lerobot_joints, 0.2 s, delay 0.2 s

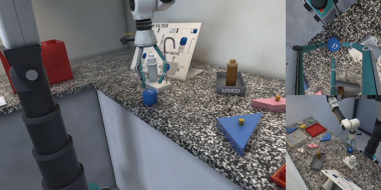R joints 90 43 -112 114 -100 70 -127, 393 -120 92, 0 0 -100, 94 34 0, 69, tips 0 -41 199, 36 21 199, -35 20 199. Torso joints 484. Base. Camera -75 -712 377, 54 74 -41, 78 -62 -10
{"j1.pos": 89.9, "j2.pos": 43.1, "j3.pos": -111.7, "j4.pos": 113.9, "j5.pos": -99.9, "j6.pos": 70.3, "j7.pos": -127.4, "grip.pos": 40, "thumb_x.pos": 0.0, "thumb_y.pos": -40.9, "thumb_z.pos": 198.9, "index_x.pos": 35.8, "index_y.pos": 20.8, "index_z.pos": 199.3, "middle_x.pos": -35.2, "middle_y.pos": 20.2, "middle_z.pos": 199.1, "t1.pos": 483.8, "forward.pos": 0.0, "left.pos": 0.0, "turn_left.pos": 0.0}

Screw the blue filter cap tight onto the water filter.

{"j1.pos": 85.8, "j2.pos": 41.4, "j3.pos": -113.3, "j4.pos": 111.3, "j5.pos": -103.8, "j6.pos": 67.2, "j7.pos": -126.6, "grip.pos": 40, "thumb_x.pos": 0.0, "thumb_y.pos": -40.6, "thumb_z.pos": 198.9, "index_x.pos": 35.3, "index_y.pos": 20.7, "index_z.pos": 199.3, "middle_x.pos": -35.2, "middle_y.pos": 20.5, "middle_z.pos": 199.1, "t1.pos": 483.7, "forward.pos": 0.0, "left.pos": 0.0, "turn_left.pos": 0.0}
